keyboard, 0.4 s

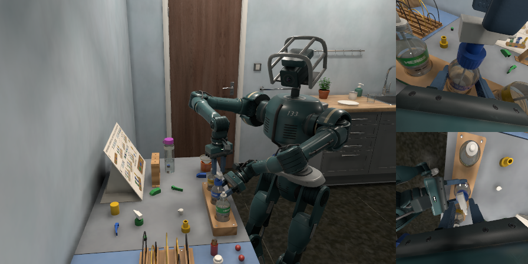R 91 558 1100, 1 100 0, -86 0 -51, 32. L 86 676 1098, -82 48 -31, -36 0 93, 56. Base. Camera 753, 0 33 94, 100 -1 0

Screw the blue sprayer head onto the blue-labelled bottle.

R> f14 q2 L> x9
